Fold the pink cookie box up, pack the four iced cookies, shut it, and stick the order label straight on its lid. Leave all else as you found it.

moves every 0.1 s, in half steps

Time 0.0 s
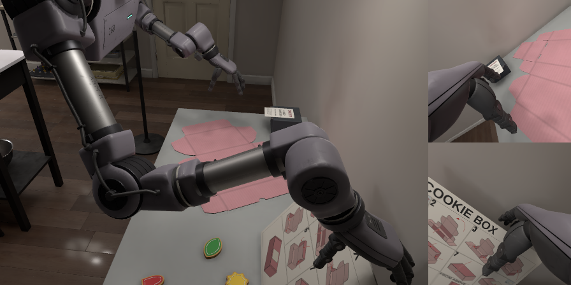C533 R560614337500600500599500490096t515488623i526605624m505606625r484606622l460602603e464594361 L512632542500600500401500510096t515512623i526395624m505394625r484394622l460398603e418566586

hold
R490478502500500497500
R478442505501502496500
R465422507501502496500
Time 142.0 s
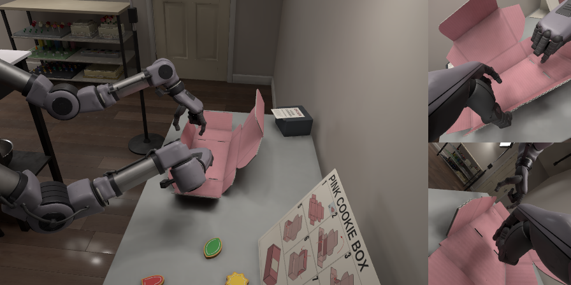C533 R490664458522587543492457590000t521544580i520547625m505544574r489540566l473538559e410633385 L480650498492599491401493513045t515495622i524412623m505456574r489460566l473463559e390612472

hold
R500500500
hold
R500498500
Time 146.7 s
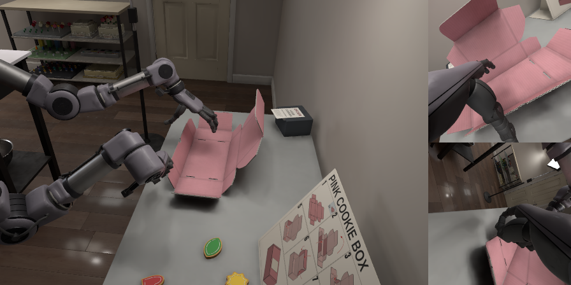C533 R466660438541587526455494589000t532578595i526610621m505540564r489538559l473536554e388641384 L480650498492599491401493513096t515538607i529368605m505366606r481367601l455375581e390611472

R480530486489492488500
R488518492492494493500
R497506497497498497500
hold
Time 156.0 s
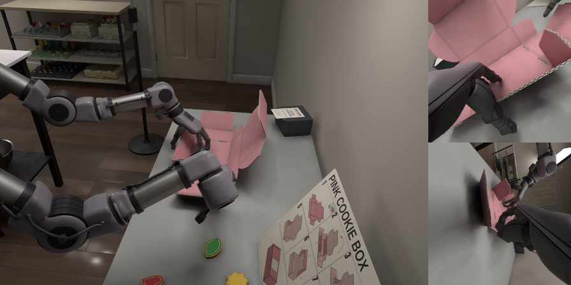C533 R512659426549580536451491587000t532578595i526610621m505540564r489538559l473536554e426626368 L480669496494599490401496513096t516512621i525404627m505394625r484394622l460398603e387616470

R485500511 L490516499501500508500
R523504480504498498500 L490516499501500508500
R555508455511498496500
R562510453515500495500
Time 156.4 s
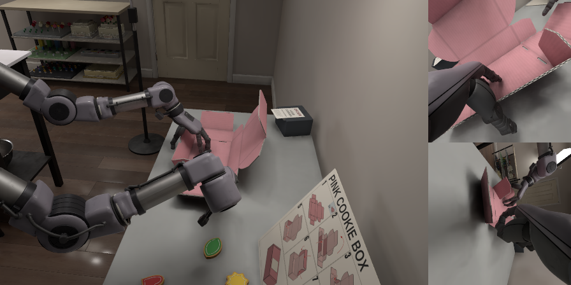C533 R516659424550578537451490587000t532578595i526610621m505540564r489538559l473536554e429624366 L480669496494599491401495513096t516512621i525404627m505393624r484394622l460398603e387615470

R546516468512500495500
R535522480510502495500
R528522495510504495500
R520524504508504497500
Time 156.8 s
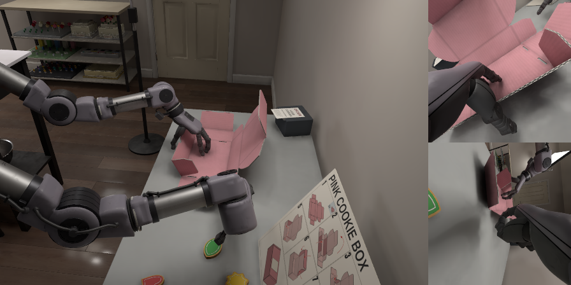C533 R525663420553573543451484586000t532578595i526610621m505540564r489538559l473536554e436617364 L480669496494599491401495513096t516512621i525404627m505393624r484394622l460398603e387616470

R514526515507502498500
R509528529507502498500
R503526537506504500500
R496524536503502500500
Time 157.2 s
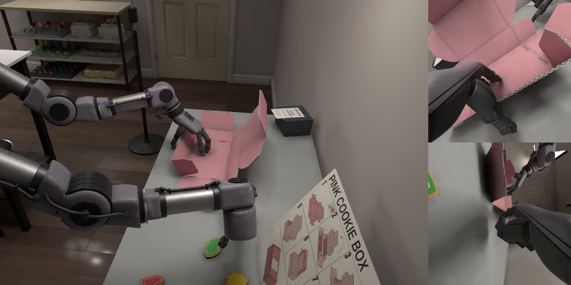C533 R528668425555570546453480586000t532578595i526610621m505540564r489538559l473536554e440611370 L480669496494599491401495513096t516512621i525404627m505393624r484394622l460398603e387616470

R488512526
R474494515500500500500
R458480509498500499500
R452474509494500498500
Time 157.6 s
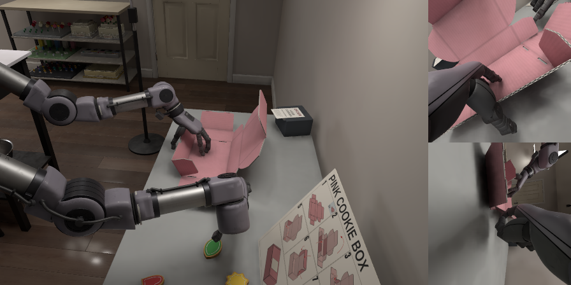C533 R523667429555569546453481586000t532578595i526610621m505540564r489538559l473536554e433619370 L480669496494599491401495513096t516512621i525404627m505393624r484394622l460398603e387616470

R457472516487500494500
R465466523479500487500
R471468528478500486500
R479472534484500491500
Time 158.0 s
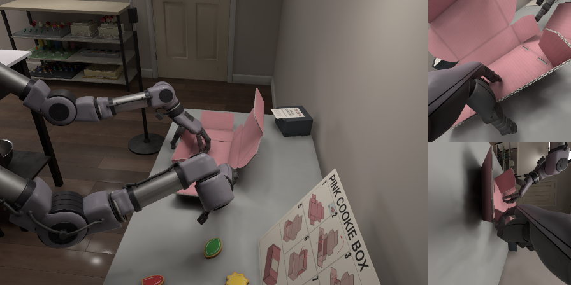C533 R516661433561570537452496588000t532578595i526609621m505540564r489538559l473536554e423628372 L480669496494599491401495513096t516512621i525404627m505393624r484394622l460398603e387616470

R485478542491500495500
R494482547i500502500
R501488548
R508494549
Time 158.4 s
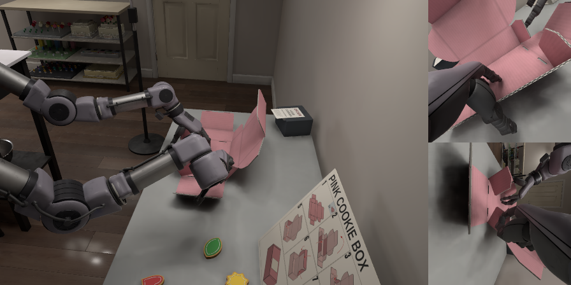C533 R514657443562570534452500588000t532578595i526610622m505540564r489538559l473536554e422627381 L480669496494599491401495513096t516512621i525403627m505393624r484394622l460398603e387616470

R513500546i500503499
R522506542
R527512536i500503498
R531518532
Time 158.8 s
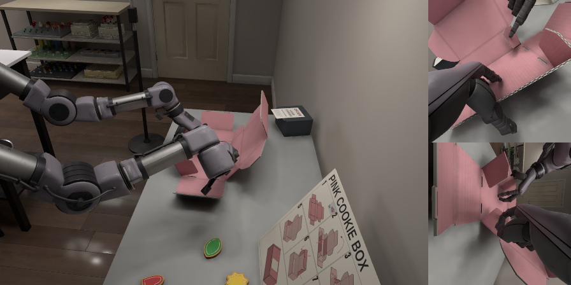C533 R519657452562570534452500588000t532578595i527612621m505540564r489538559l473536554e427620389 L480669496494599491401495513096t516512621i525403627m505393624r484394622l460398603e387616470

R525518524
R512510510i500498500
Ri500497501
hold
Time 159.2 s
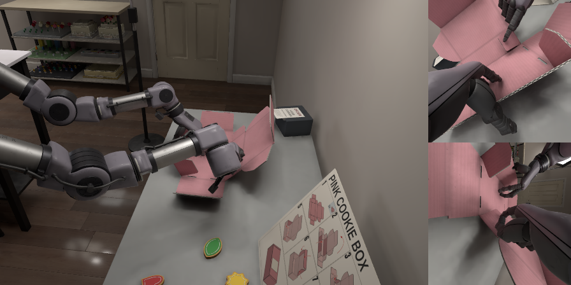C533 R523660455562570534452500588000t532578595i527612620m505540564r489538559l473536554e431614392 L480669496494599491401495513096t516512621i525403627m505393624r484394622l460398603e387616470

hold
Ri500498501
hold
Ri500498501
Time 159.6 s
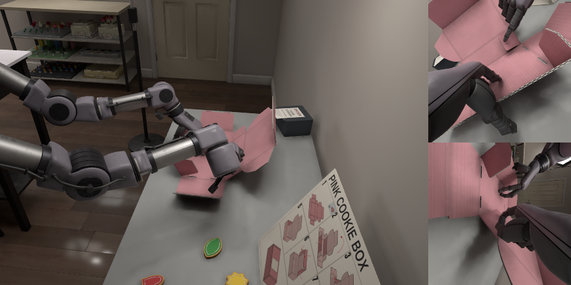C533 R523660455562570534452500588000t532578595i527611621m505540564r489538559l473536554e431614392 L480669496494599491401495513096t516512621i525403627m505393624r484394622l460398603e387616470

hold
hold
hold
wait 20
Ri500500501
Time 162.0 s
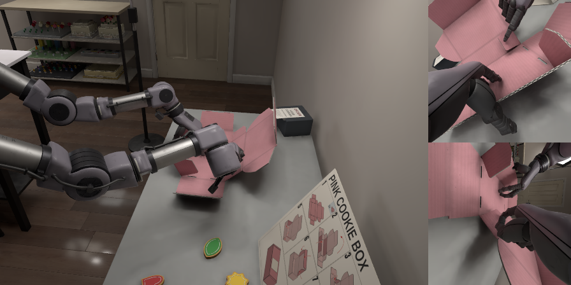C533 R523660455562570534452500588000t532578595i526610621m505540564r489538559l473536554e431614392 L480669496494599491401495513096t516512621i525403627m505393624r484394622l460398603e387616470

hold
hold
Ri500501500
Ri500501499
R489500491
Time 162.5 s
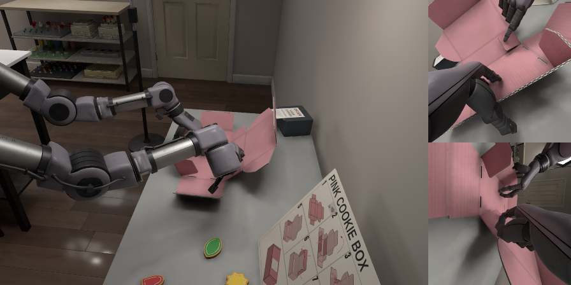C533 R523660455562570534452500588000t532578595i526611622m505540564r489538559l473536554e431614392 L480669496494599491401495513096t516512621i525403627m505393624r484394622l460398603e387616470

R474492475
R463488460i500501499
R462486455i500500499
R469492453i500499500
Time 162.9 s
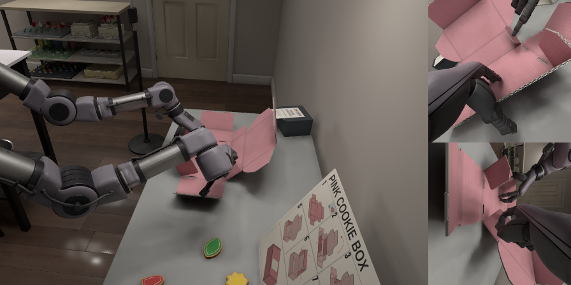C533 R516657448563570534452500588000t532578595i527611621m505540564r489538559l473536554e424624386 L480669496494599491401495513096t516512621i525402627m505393624r484394622l460398603e387616470

R479502448
R490512444
R501518443
R505518454
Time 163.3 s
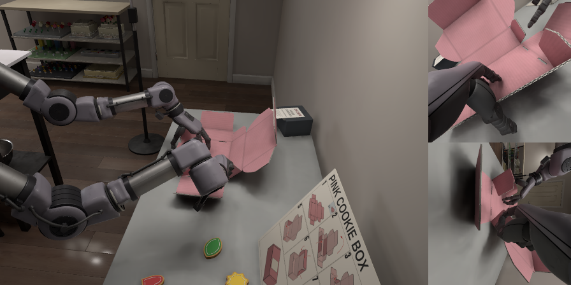C533 R514659436563570534452500588000t532578595i526610621m505540564r489538559l473536554e422628376 L480669496494599491401495513096t516512621i525402627m505393624r484394622l460398603e387616470

R503510479
hold
hold
hold
hold
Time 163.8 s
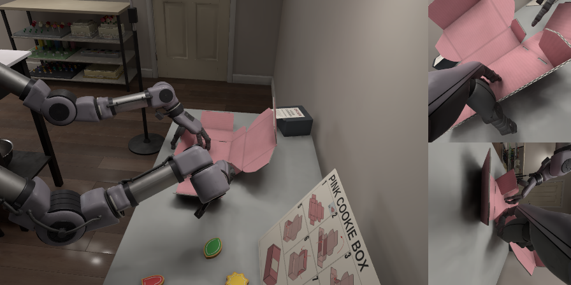C533 R515660433562570534452500588000t532578595i526610621m505540564r489538559l473536554e422629374 L480669496494599491401495513096t516512621i525402627m505393624r484394622l460398603e387616470

hold
Rt500499500
Rt500488512i500499501m500499508
Rt495460529i500497502m500504532r500500502l500500501
Rt489432530i499494503m500531555r500501504l500501502
Rt486427516m500564550r500502506l500501504
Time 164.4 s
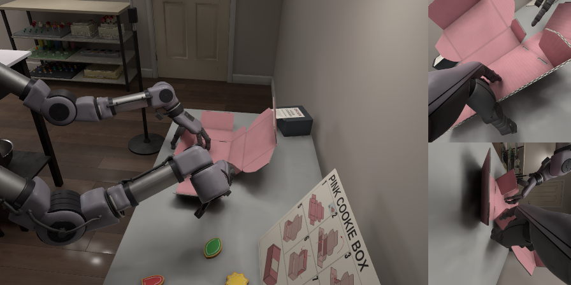C533 R515660433562570534452500588018t528543622i526607623m505544598r489538561l473536555e422629374 L480669496494599491401495513096t516512621i525402627m505393624r484394622l460398603e387616470

Rt487448501i500498501m500561527r500502505l500501504
Rt492472496m500535506l500501503
Rt496488497m500513499
Rr500500501
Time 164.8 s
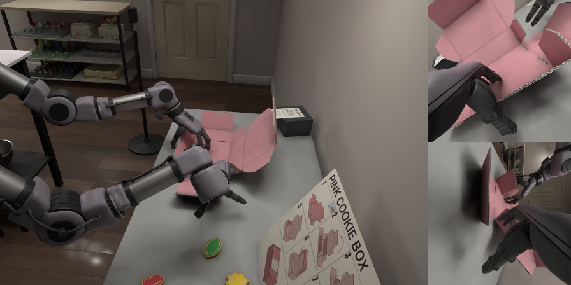C533 R515660433562570534452500588096t516489624i526605624m505603626r489540565l473538559e422629374 L480669496494599491401495513096t516512621i525402627m505393624r484394622l460398603e387616470

hold
Rm500501500
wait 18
R489494485508510512500t500507501i499492501m500497500
R480486475515518523500t500511501i499489501m500493500
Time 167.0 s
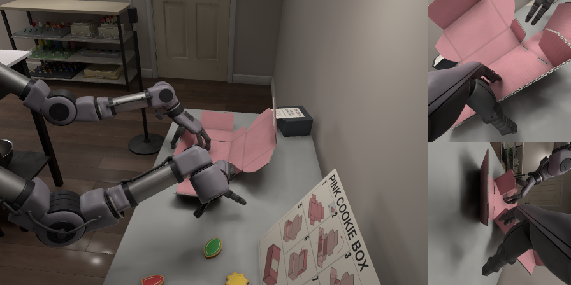C533 R514659432561572534455496589096t515489623i526603624m505606625r489540566l473538559e421629372 L480669496494599491401495513096t516512621i525401627m505393624r484394622l460398603e387616470

R474484472516520527500t500513501i499487501m500490500
R471484475518518528500t500511500i499489500m500490500
R465486476518516528500t500511500i499490500m500490500
R462488480516516527500t500511500i499490500m500489500
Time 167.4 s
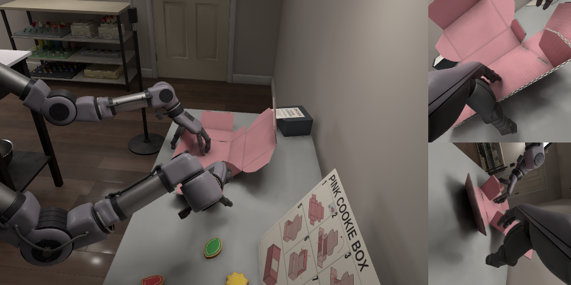C533 R508656427550579535471477593070t515505624i524587625m505593625r489540566l473538559e418632363 L480669496494599491401495513096t516512621i525401627m505393624r484394622l460398603e387616470

R459492486518516528500t500511500i499490500m500489500
R456496486518516528500t500511500i499495500m500489500
R455500488518516528500t500504500i500495500m500489500
R452502491519516530500t500503500i500495500m500495500
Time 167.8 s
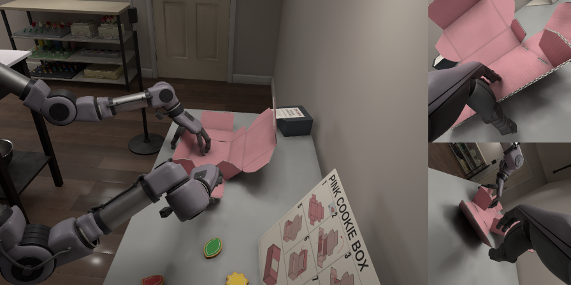C533 R500654424539583540487463592048t515517624i523579625m505581625r489540566l473538559e411636355 L480669496494599491401495513096t516512621i525401627m505393624r484394622l460398603e387616470

R456506494518514528500t499502500m500495500
R457508495518514528500t500503500i500499500m500499500r500500499
R460510495518514528500t500499500i500499500r500501500
R460510495518514528500t500501500m500499500r500501500
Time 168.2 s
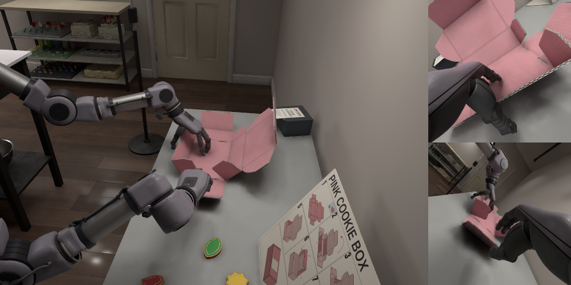C533 R489655423524584548509449585041t515519624i523575625m505576625r489540566l473538559e404638348 L480669496494599491401495513096t516512621i525401627m505393624r484394622l460398603e387616470

R469508497516510524500t500505500i500497500m500497500r500500499l500500499
R476508498511508518500t500501500i500500501m500499500r500499500l500500501
R487504497507504511500i500501500l500500501
Ri500501500r500500501
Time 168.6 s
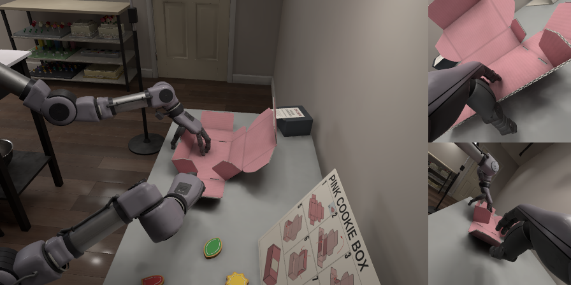C533 R483657423515583554522443579039t515520624i523574626m505574625r489540566l473538560e399639344 L480669496494599491401495513096t516512621i525401627m505393624r484394622l460398603e387616470

R498502499500500500500
hold
Rl500500499
hold
hold
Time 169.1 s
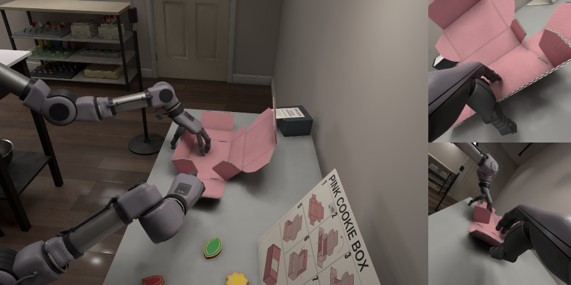C533 R483657423515582555522443579040t515519624i523574625m505574625r489540566l473538559e399639344 L480669496494599491401495513096t516512621i525401627m505393624r484394622l460398603e387616470

hold
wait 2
R501514514497492500500t500501500i500499500m500499500
R504528530497486500500t500505500i500495500m500496500
R506530536497482500500t500501500i500499500m500499500
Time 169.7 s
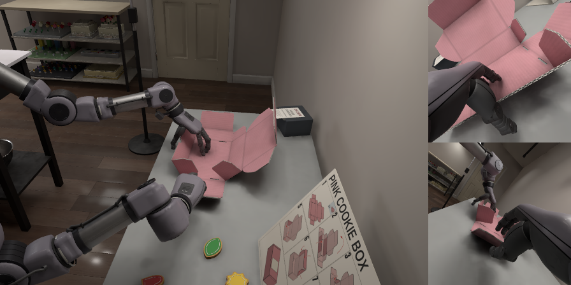C533 R484661427511583554517444582035t515522624i523572625m505572625r489540566l473538559e402639348 L480669496494599491401495513096t516512621i525401627m505393624r484394622l460398603e387616470

R504530532497482500500t500506499i500497499m500498499r500500499
R500518521t500501500i500499500m500499500r500500499
R498506506499498502500t500501500i500499500m500499500
Rt500506499i500497500m500496500r500500499l500500499
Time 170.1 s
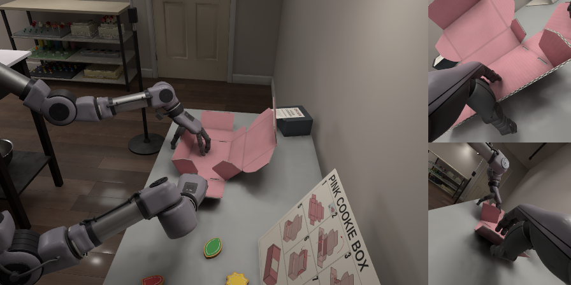C533 R484664431507584554511446583032t515524624i523570625m505571625r489540565l473538559e405638355 L480669496494599491401495513096t516512621i525401627m505393624r484394622l460398603e387616470

Rt500500501i500499500m500499500r500500501l500500501
Rt500502500i500496500m500497500r500500501l500500501
Rt500502500i500496500m500496500
Rt500505500
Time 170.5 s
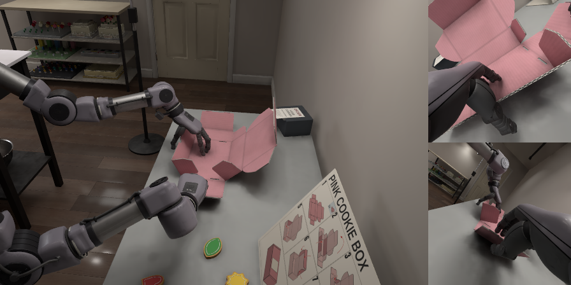C533 R484664431507584554511446583026t515526624i522567625m505568625r489540566l473538560e405638355 L480669496494599491401495513096t516512621i525401627m505393624r484394622l460398603e387616470

Ri500496500m500496500
Rt500503500i500496500m500496500
Rt500504500i500496500m500496500
Rt500504500i500496500m500496500
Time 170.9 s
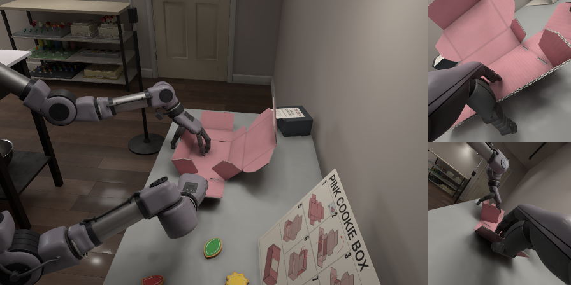C533 R484663431507584554512446583015t515532624i522561625m505562625r489540566l473538560e405638355 L480669496494599491401495513096t516512621i525401627m505393624r484394622l460398603e387616470

Rt500504500i500496500m500496500
Rt500504500i500496500m500496500
Rt500504500i500496500m500496500
Rt500504500i500495500m500496500
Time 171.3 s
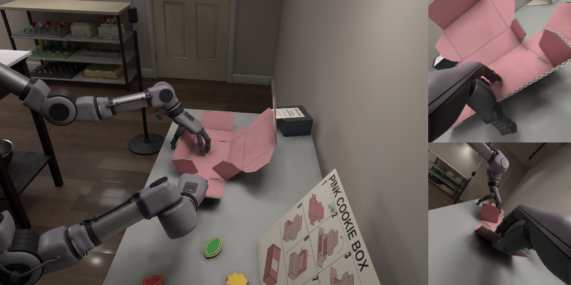C533 R484664431507584554512446583006t515536624i521557625m505558625r489540566l473538560e405638355 L480669496494599491401495513096t516512621i525401627m505393624r484394622l460398603e387616470

Rt500504500i500495500m500496500
Rt500504500i500495500m500495500
Rt499500500i500500499m500495500
Rt500506498i500497499m500499499r500500499l500500499
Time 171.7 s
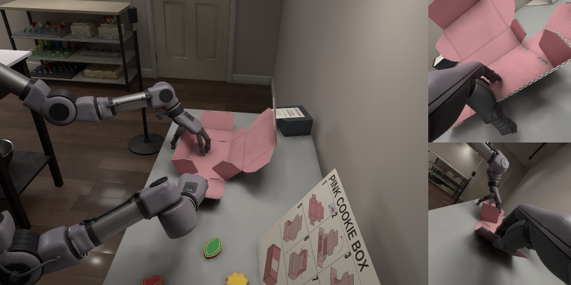C533 R484663431507584554511446583001t515537625i521554625m505553626r489540566l473538560e405638355 L480669496494599491401495513096t516512621i525401627m505393624r484394622l460398603e387616470

Rt501514495i500495498m500497497r500500497l500500497
Rt502519492i499492497m500495496
Rt502517493i499491496m500493496r500500497l500500497
Ri499490496r500500497l500500498
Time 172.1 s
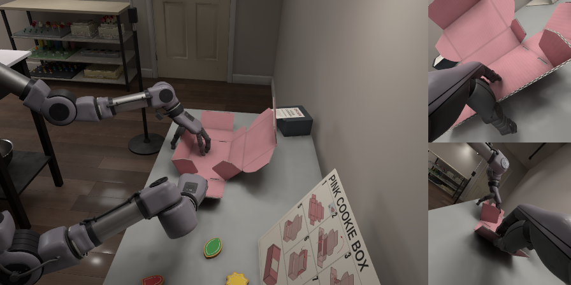C533 R484664431507584554512445583000t515540624i521553625m505554625r489540563l473538556e405638355 L480669496494599491401495513096t516512621i525401627m505393624r484394622l460398603e387616470

Rl500500498
Rr500500497l500500498
hold
Rr500501497l500501498
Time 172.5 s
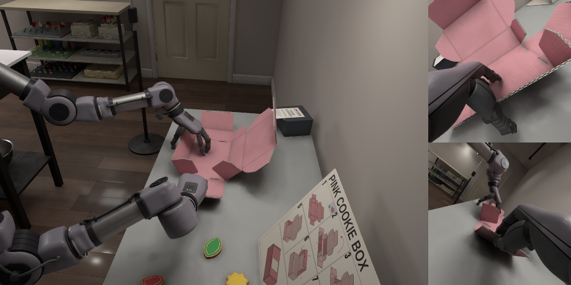C533 R484663431507584554512445583000t515540624i521553625m505554624r489540559l473538554e405638355 L480669496494599491401495513096t516512621i525401627m505393624r484394622l460398603e387616470

R499494504497500500500
R500474518489500501500
R502454531482500503500t503516494r500501498l500501498
R504448535479500503500
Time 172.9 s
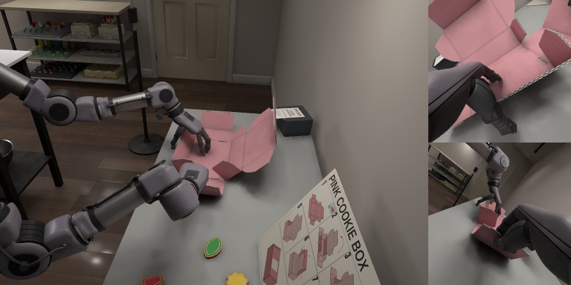C533 R485657435506589546512454588000t515540624i521553625m505554625r488542557l472539552e407638361 L480669496494599491401495513096t516512621i525401627m505393624r484394622l460398603e387616470

R503448537479500503500
R503454539479500503500
R505458546479500503500
R505462552482500503500
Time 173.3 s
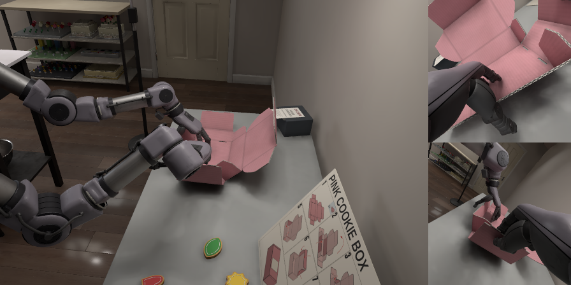C533 R486647444505595532513468594000t515541624i521553625m505554625r488542556l472539551e411635378 L480669496494599491401495513096t516512621i525401627m505393624r484394622l460398603e387616470

R504468554482500503500
R504474556482500503500
R506482558485500503500
R506488561486500501500
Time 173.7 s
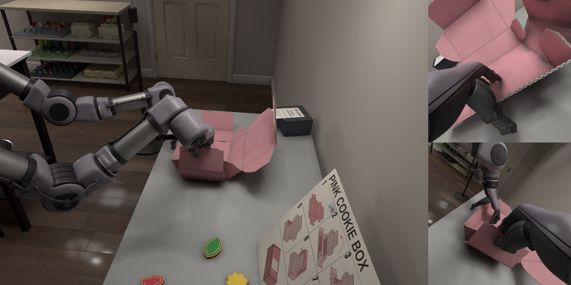C533 R488642455502598519514481597000t515540624i521554626m505554625r488542556l472539551e414627395 L480669496494599491401495513096t516512621i525401627m505393624r484394622l460398603e387616470

R505492552489498501500
R501498530
R498506509
Rt502514495i499488495m500492496r500501500l500501500
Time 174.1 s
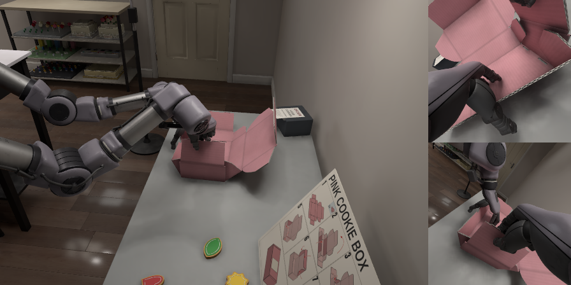C533 R488641461502599515513485598000t515541624i521554626m505554625r488542556l472539551e416621402 L480669496494599491401495513096t516512621i525401627m505393624r484394622l460398603e387616470

hold
R497500500500500500500
hold
hold
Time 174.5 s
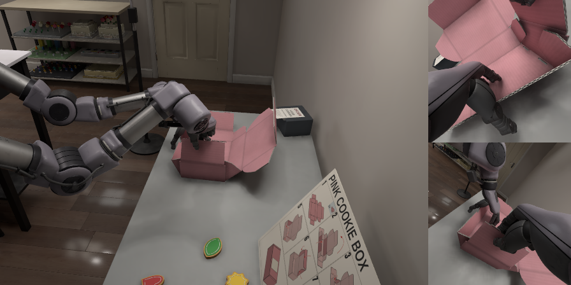C533 R488640461502599514513485598000t515540624i521554625m505554625r488543556l472540551e416621403 L480669496494599491401495513096t516512621i525401627m505393624r484394622l460398603e387616470

hold
hold
R497500500500500500500
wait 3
R498502499t502509497i499492497m500495497
Rt500502499i500498499m500499499
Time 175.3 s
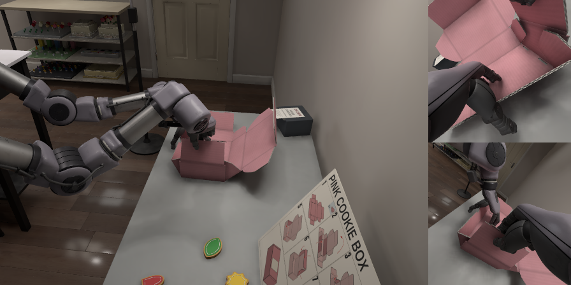C533 R488640461502599514513485598000t515540624i521554625m505554625r488543556l472540551e416621403 L480669496494599491401495513096t516512621i525401627m505393624r484394622l460398603e387616470

Rt500499500i500501500m500501500
hold
Rt500499500i500501500m500501500
Rm500501500
